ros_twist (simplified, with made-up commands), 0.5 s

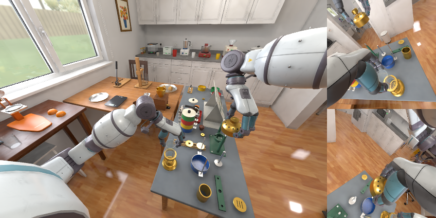R 638 -44 363, 0 1 -100, -86 -52 -1, 72, tips 24 10 153, 30 102 154, 5 103 155. L 527 197 204, -2 0 -100, -55 83 1, 48, tips 21 -23 153, 30 -91 154, 6 -91 154. Base. Camera 191 44 701, 70 41 -59, 51 -86 0

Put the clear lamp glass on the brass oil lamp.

right_twist: {linear: {x: 0.000, y: 0.000, z: 0.000}, angular: {x: 0.00, y: 0.00, z: 0.00}}
right_gripper: {position: 0.057}
right_thumb: {thumb_x: 0.000, thumb_y: 0.000, thumb_z: 0.000}
right_index: {index_x: 0.000, index_y: 0.000, index_z: 0.000}
right_middle: {middle_x: 0.000, middle_y: 0.000, middle_z: 0.000}
left_twist: {linear: {x: 0.000, y: -0.001, z: -0.115}, angular: {x: 0.00, y: 0.01, z: 0.00}}
left_gripper: {position: 0.033}
left_thumb: {thumb_x: 0.000, thumb_y: 0.000, thumb_z: 0.000}
left_index: {index_x: 0.000, index_y: 0.000, index_z: 0.000}
left_middle: {middle_x: 0.000, middle_y: 0.000, middle_z: 0.000}
cmd_vel: {linear: {x: 0.000, y: 0.000}, angular: {z: 0.000}}
